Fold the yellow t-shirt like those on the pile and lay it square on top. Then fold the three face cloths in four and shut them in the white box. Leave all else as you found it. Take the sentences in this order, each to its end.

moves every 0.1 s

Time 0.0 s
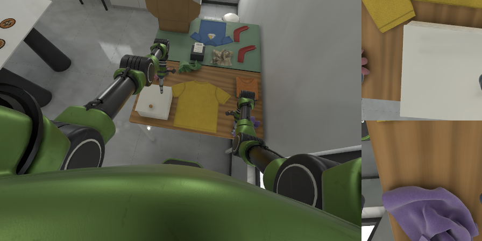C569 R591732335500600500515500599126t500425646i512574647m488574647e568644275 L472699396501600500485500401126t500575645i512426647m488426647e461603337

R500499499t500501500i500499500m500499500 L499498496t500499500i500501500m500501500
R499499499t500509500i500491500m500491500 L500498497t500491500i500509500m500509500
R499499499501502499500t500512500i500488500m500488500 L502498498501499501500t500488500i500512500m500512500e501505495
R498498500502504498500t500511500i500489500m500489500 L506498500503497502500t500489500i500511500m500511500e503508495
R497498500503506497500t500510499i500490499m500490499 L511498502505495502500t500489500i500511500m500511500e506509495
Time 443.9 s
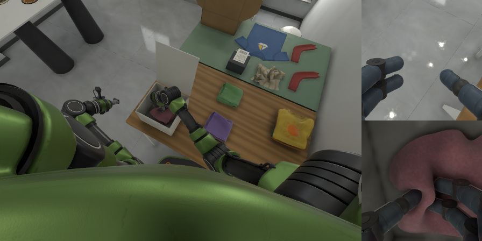C568 R469694349489599506588512454007t500492645i512522646m488510646e541649267 L403672350483572567598517508040t500529646i512472646m488472647e456653254

R502497498500499500500
R503493498500497499500
R504489497500495498500
R506484497500493498500
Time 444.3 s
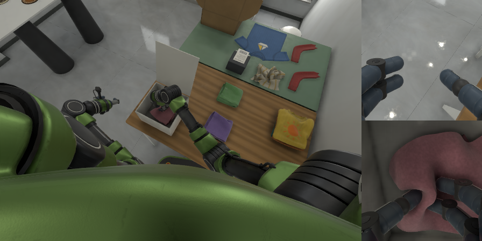C568 R470692348491599505590511457008t500492645i512524646m488510646e541648268 L403672350483572567598517508040t500529646i512472646m488472647e455653254

R507481496500491497500
R508480496500490497500
R508482496500489497500
R508484496499489498500
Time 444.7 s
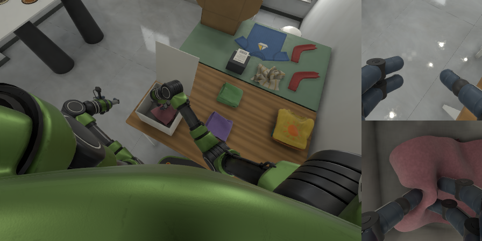C568 R473685347494600504595507469008t500493645i512525647m488510646e541648269 L403672350483572567598517508040t500529646i512472646m488472647e455653254

R509484495499489498500
R510484495499490497500
R510484495499491496500
R510486495498492496500
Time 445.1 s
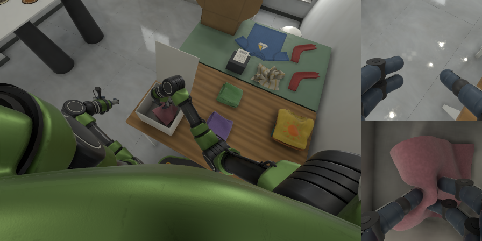C568 R476680345497600502598503480007t500493645i512525647m488510646e541647270 L403672350483572567598517508040t500529646i512472646m488472647e455653254

R509487495498493497500
R507491496499495498500
R504493497499497498500
hold
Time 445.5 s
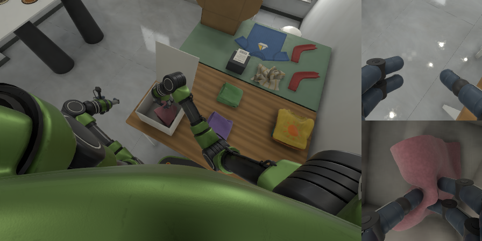C568 R478677344500600500599500486007t500494644i512525647m488510646e540647272 L403672350483572567598517508040t500529646i512472646m488472647e455653254

R501498499
R501500499500499500500
hold
hold
hold
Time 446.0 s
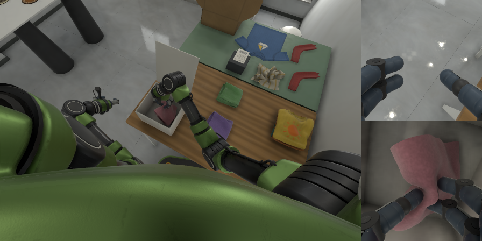C568 R478677344500600500599500486007t500494644i512525647m488510646e540647272 L403672350483572567598517508040t500529646i512472646m488472647e455653254

hold
R500500499501501500500
R499501500501502500500
R498502501503505500500
R496504503504508500500
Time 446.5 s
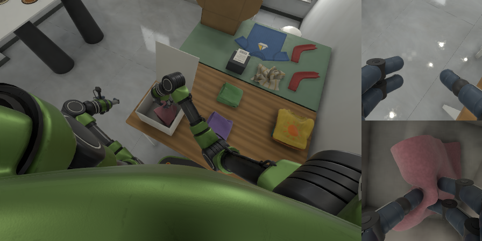C568 R478678345500600502598500482007t500494645i512525647m488510646e540647272 L403672350483572567598517508040t500529646i512472646m488472647e455653254

R494507504505511500500
R492510505506514500500
R491512505508515501500
R490513504509515501500
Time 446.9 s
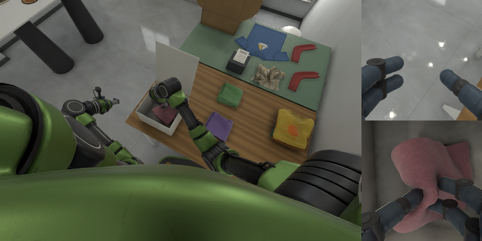C568 R475682347501600509594502466008t500494645i512525647m488511646e540648269 L403672350483573567598517508040t500529646i512472646m488472647e456653254

R492513503508513502500
R494511501507510502500
R496507501505507502500
R497504500504505501500
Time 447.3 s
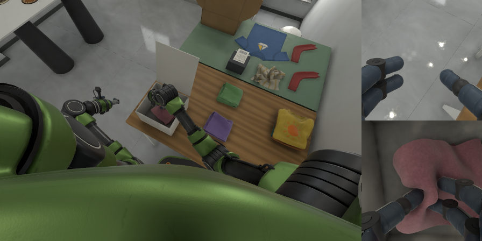C568 R472685348501599516590506456007t500494644i512525647m488511647e541649266 L403672350483572567598517508040t500529646i512472646m488472647e455653254

R499502500
hold
hold
hold
Rt500488500i500494500m500511500
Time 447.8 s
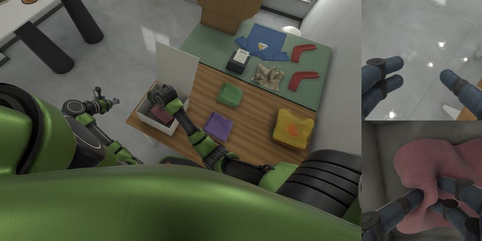C568 R472686348501599517589507454007t500494644i512525647m488512647e541649265 L403672350483572567598517508040t500529646i512472646m488472647e455653254

Rt500476501i500495500m500515499
Rt500473501m500516499
Ri500499500
Rt500497500i500501500m500502500
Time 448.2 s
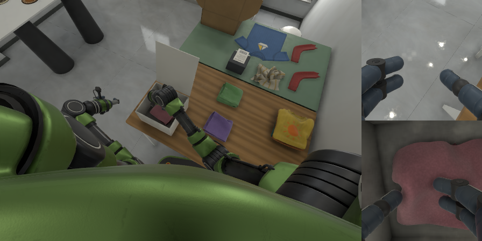C568 R472686348501598517589507454038t500468645i512521647m488527646e541649265 L403672350483572567598517508040t500529646i512472646m488472647e455653254

Rt500505500i500502500m500497501
Rt500507500
Rt500505500
hold
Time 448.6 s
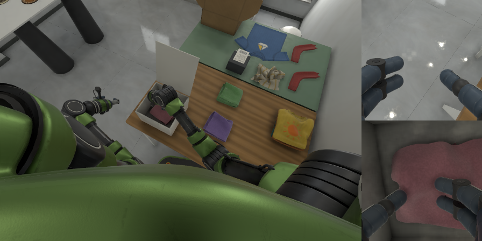C568 R472686348501598517589507454030t500476645i512523647m488523647e541649265 L403672350483572567598517508040t500529646i512472646m488472647e455653254

hold
R500500499
R500501498
R499501498
R499501498
